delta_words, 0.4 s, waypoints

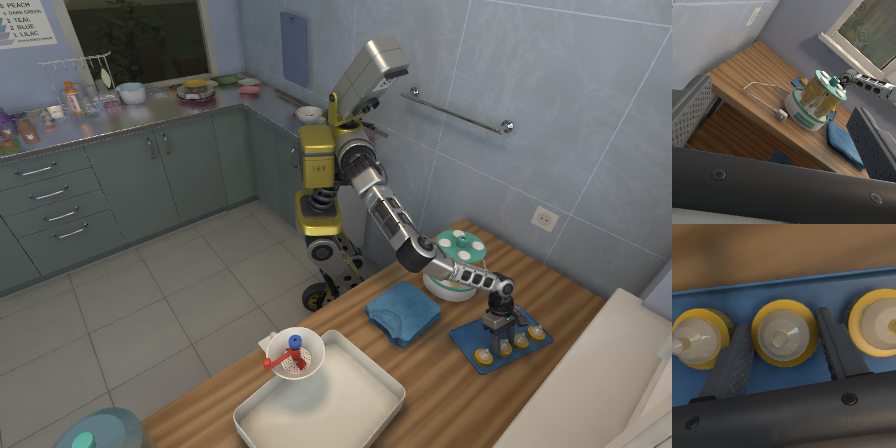R 540 958 630, 21 91 -36, -87 0 -50, 50. L 214 683 1511, 74 7 -67, -59 -40 -70, 110. Base. Camera 988, 2 62 78, 100 -3 0

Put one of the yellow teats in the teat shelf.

R left 7 up 100 away 51 ccw 3 close 10 L right 0 B500500500
